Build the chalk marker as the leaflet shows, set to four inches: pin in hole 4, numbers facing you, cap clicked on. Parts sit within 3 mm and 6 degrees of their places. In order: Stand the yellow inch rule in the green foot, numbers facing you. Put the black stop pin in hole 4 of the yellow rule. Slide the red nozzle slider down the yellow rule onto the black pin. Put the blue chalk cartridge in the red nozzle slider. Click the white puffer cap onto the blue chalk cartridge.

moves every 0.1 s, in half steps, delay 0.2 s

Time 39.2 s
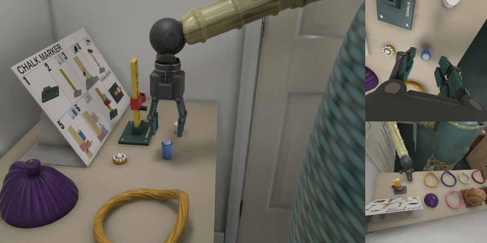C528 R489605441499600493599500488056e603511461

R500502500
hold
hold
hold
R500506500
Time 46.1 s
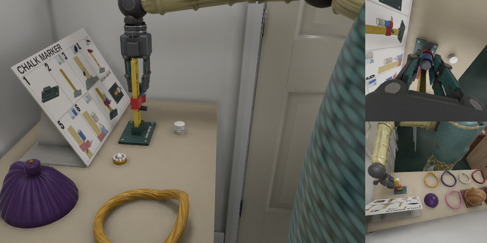C528 R465591484502599490599497489026e579516457

hold
hold
R500502498498500498523
hold
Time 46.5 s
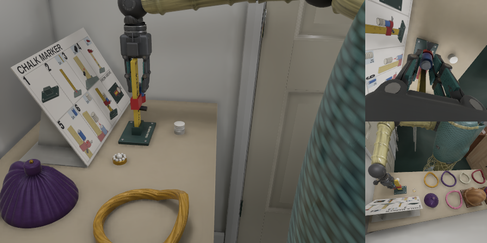C528 R466591484502600490599497489026e579516457

hold
hold
hold
hold
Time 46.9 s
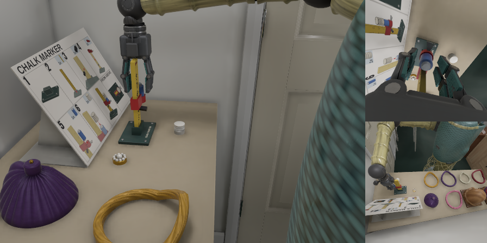C528 R466591483502599490599497489050e579516457

R498492500
R500482502
R508464508502500500500
R520450514502500500508
R534440518502500502500
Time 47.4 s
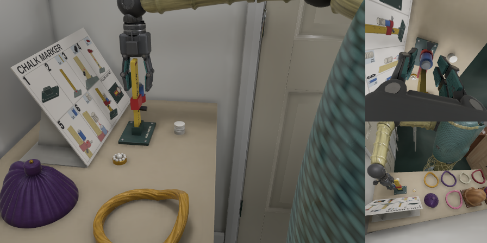C528 R466587484502599490599497489050e579514457

R548444518504500502500
R558468510504500500500
R560502496504500500500
R556544480506500500500
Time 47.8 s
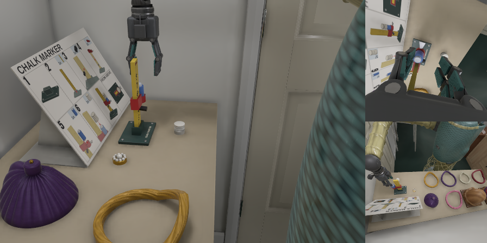C528 R474576488501600493599498489058e590507458

R554572468506500500500
R552586460504500502500
R550588460504500502500
R544584466504500500500e540534512
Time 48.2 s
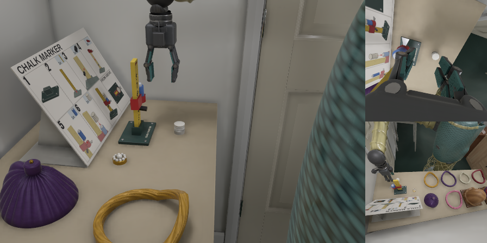C528 R488590482500600497599499489058e603508461

R534578472e528534510
R520564480502500500500
R512546488
R506528494
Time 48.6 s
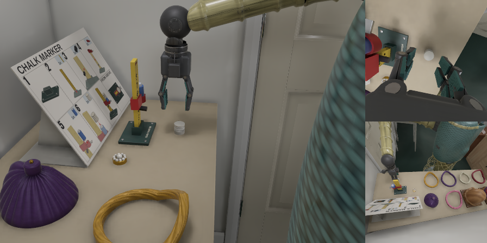C528 R495605476500600500599500489058e610514463

R502516500
hold
hold
hold
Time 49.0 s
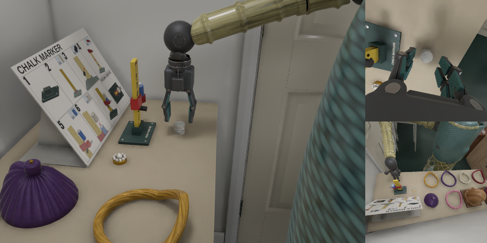C528 R496611475500600500599500489058e610516463

hold
hold
R500506500
R500514502
R500524504
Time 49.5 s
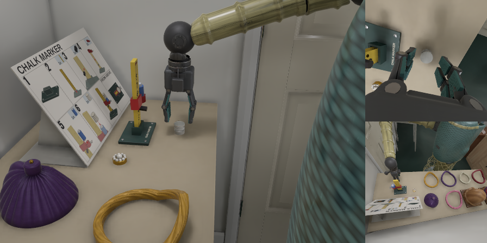C528 R496611475500600500599500489058e610517463

R498530504
R500528502
R500524500
R500514500
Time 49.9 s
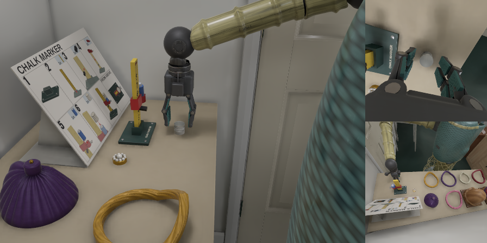C528 R496617476500600500599500489058e609520463

R500508500
hold
hold
R498500500500500500460
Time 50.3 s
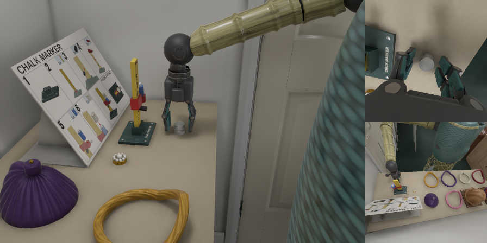C528 R496620476500600500599500489058e608521464

R498500500500500500460
R500500500500500500460
R500498500500500500463
R500500500
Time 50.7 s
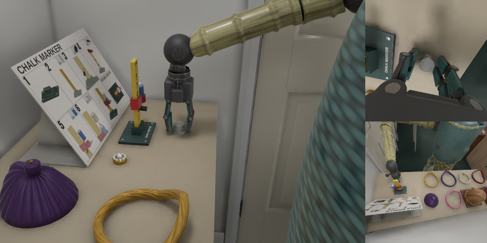C528 R496619476500600500599500489029e608521464

hold
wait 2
R500490500
R500480500
R494458504
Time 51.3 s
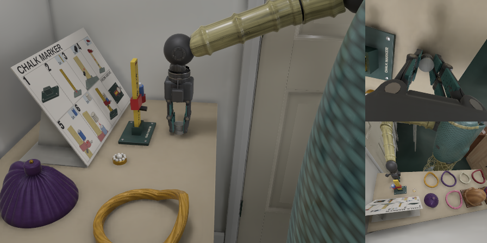C528 R496618476500600500599500489029e608521464

R488440510
R476420520498500500500
R464406528
R456396536498500498500e462470490
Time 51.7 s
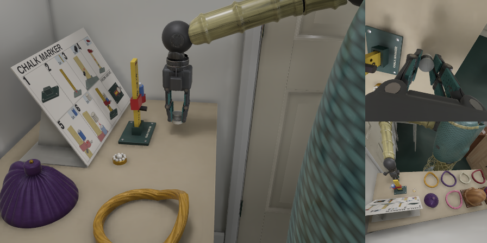C528 R492604480500600499599500489029e607515463

R450398538
R442408534498500498500
R434422526
R428452508500500498500
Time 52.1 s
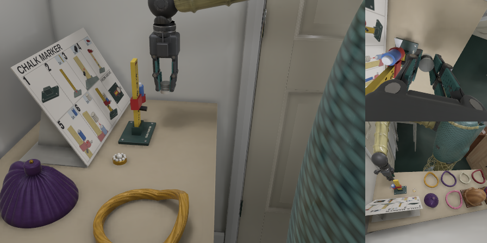C528 R483585486501600498599499489029e597508460

R428478492500500498500
R440502482
R458512480
R478514484
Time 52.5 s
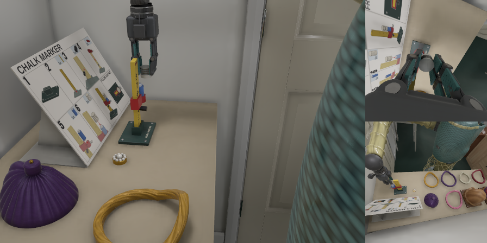C528 R467579485503600497599497489029e582507456

R492510490
hold
hold
hold
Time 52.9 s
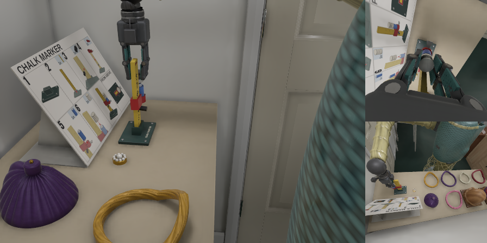C528 R465580483502600497599497489029e579508455

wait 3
R502502498
R502506498
R502510500
R500510500
R500510500
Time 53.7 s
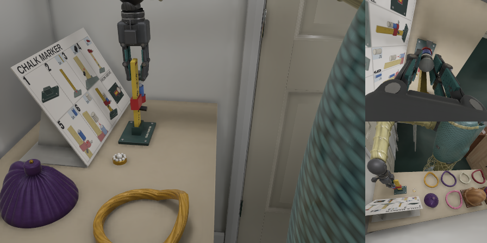C528 R466581483502600497599497489029e580509455

R500510498
R500510498
R500510500
R500512498
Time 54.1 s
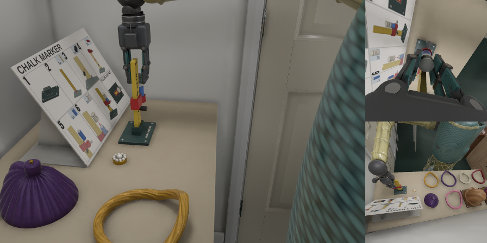C528 R466584483502600497599497489029e580510456

R500516498
R500520498
R500526498
R500530498
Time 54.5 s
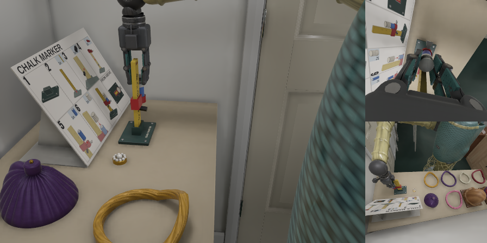C528 R466584483502600498599498489029e580510456

R500530496
R498532496
R498534496
hold
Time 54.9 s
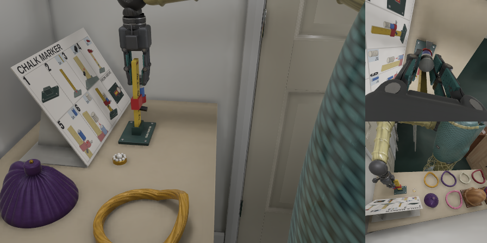C528 R466584483502600498599498489029e580510456

hold
R498528496
R498522496
R500512498
R500502498
R500498498
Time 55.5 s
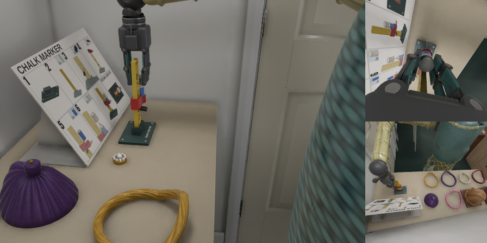C528 R466584483502600497599497489029e580510456

R500496498
hold
hold
R500502500
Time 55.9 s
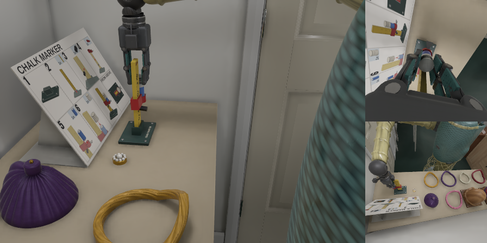C528 R466584483502600497599497489029e580510456

hold
hold
R498500502
hold
hold
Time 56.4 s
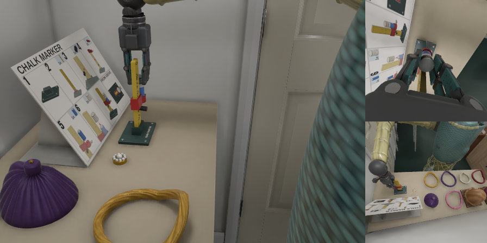C528 R466584483502600497599497489029e580510456

hold
R500500500500500500523
hold
hold
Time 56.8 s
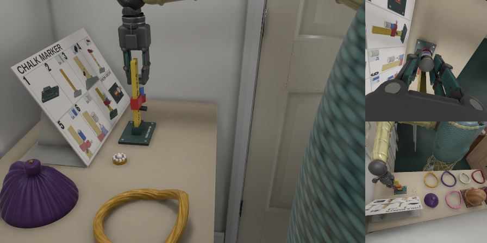C528 R466584484502600497599497489033e580510456

hold
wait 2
R500492500
R502484502
R504468506
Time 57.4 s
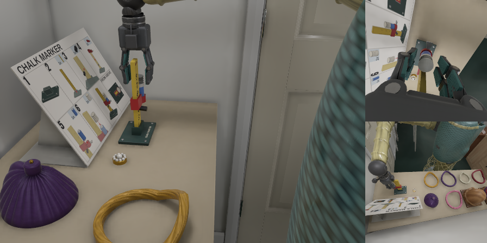C528 R466584484502600497599497489052e580510456

R506456514500500500540
R512442524500500498540
R518436534500500498540
R520438538500500500537
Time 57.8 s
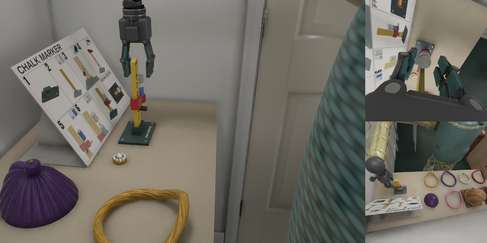C528 R467574487503600497599497489063e580506455

R520448536
R516462528
R510476516
R504490506
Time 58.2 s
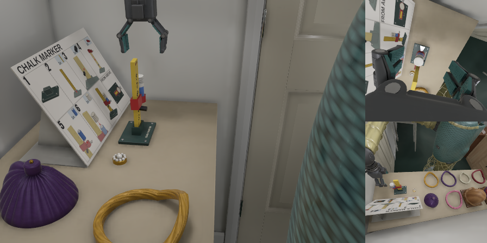C528 R471563494503600497599497489100e582501454

hold
hold
hold
hold
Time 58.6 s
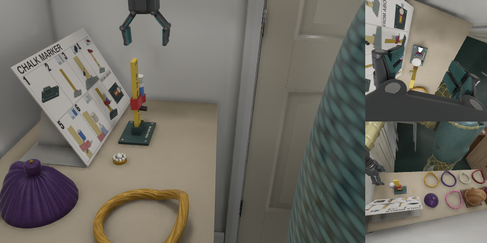C528 R472562495503600497599497489100e583501454

hold
hold
hold
hold
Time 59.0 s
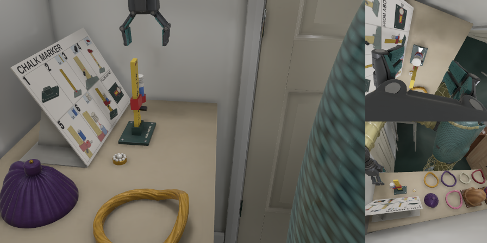C528 R472562495503600497599497489100e583501454

hold
hold
hold
hold
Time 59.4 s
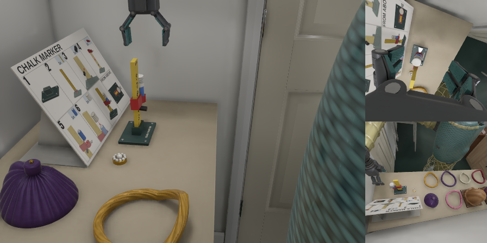C528 R472562495503600497599497489100e583501454

done
